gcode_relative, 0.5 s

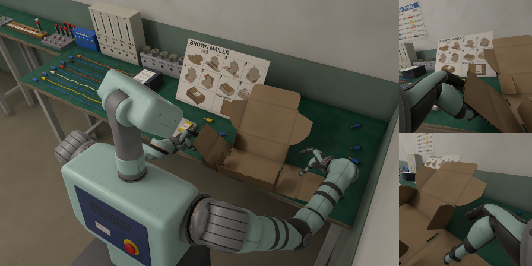R 604 -277 55, -8 62 -78, 94 30 15, 81, tips 13 -10 103, 18 85 106, 3 89 105. L 471 112 83, 50 -49 -72, -83 -51 -23, 44, tips 13 -11 105, 18 -68 105, 4 -67 105. Base. Camera -280 -434 1037, 59 42 -70, 54 -84 -5

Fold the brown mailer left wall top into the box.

T1 G91 G1 X7.5 Y47.6 Z-27.4 A8.7 B2.9 C3.3 S80.6
T2 G91 G1 X-0.1 Y0.1 Z0.0 A0.0 B0.0 C0.0 S44.5
